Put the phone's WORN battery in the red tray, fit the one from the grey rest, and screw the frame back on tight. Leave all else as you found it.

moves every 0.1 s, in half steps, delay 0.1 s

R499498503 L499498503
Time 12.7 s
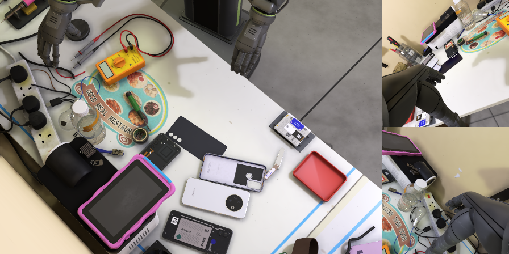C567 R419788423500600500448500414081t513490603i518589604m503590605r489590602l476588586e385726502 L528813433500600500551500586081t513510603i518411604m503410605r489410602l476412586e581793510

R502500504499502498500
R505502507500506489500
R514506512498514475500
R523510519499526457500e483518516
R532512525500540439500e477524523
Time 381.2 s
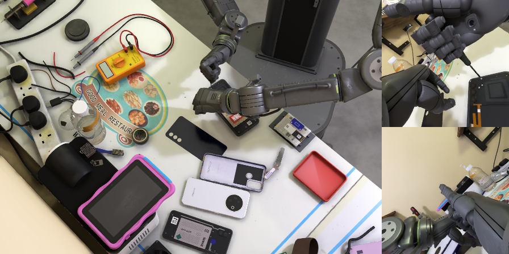C567 R512812411531491405405487471000t558578567i519536550m504535543r490534539l477531542e492810526 L502836407480598507592521468006t513474605i513447605m505463562r492466555l482467550e602781403

R503504501
R502504499
hold
hold
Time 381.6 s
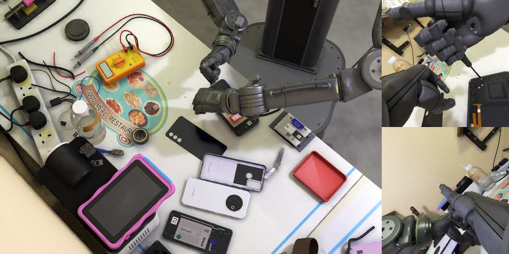C567 R512813411531491405405487471000t558578567i519536550m504535543r490534539l477531542e492810525 L502836407480598507592521468006t513474605i513447605m505463562r492466555l482467550e602781403

hold
R502500504
R502502504
R504502505500492500500
R507502506500482500500
R510502509499470498500
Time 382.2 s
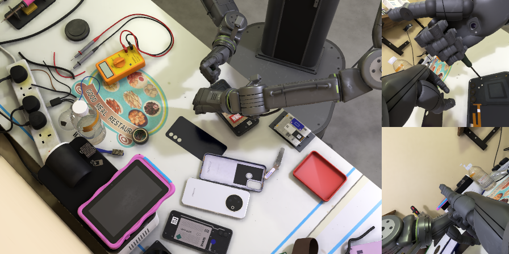C567 R513813411534491406407487467000t558578567i519536550m504535543r490534539l477531542e490809526 L502836407480598507592521468006t513474605i513447605m505463562r492466555l482467550e602781403

R513502510499460498500
R514502512499454498500
R514502514500448500500
R515502515500446500500
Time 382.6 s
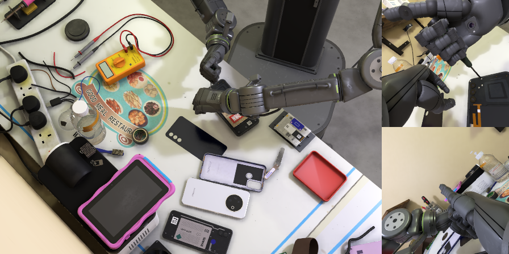C567 R515813413557491418418487445000t558578567i519536550m504535543r490534539l477531542e478803525 L502836407480598507592521468006t513474605i513447605m505463562r492466555l482467550e602781403

R514502518500444500500
R512502519499446498500
R510502518499446498500
R508502518500448500500
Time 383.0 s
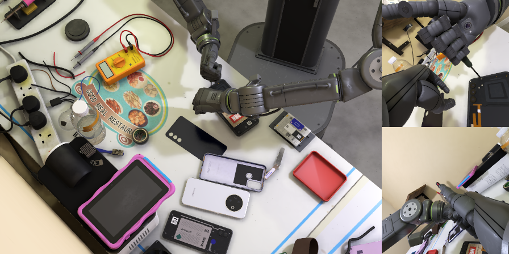C567 R518813416579490440439487422000t558578567i519536550m504535543r490534539l477531542e465793519 L502836407480598507592521468006t513474605i513447605m505463562r492466555l482467550e602781403

R507502517502448499500
R505502517502450499500
R503502518500452500500
R503502518500452500500
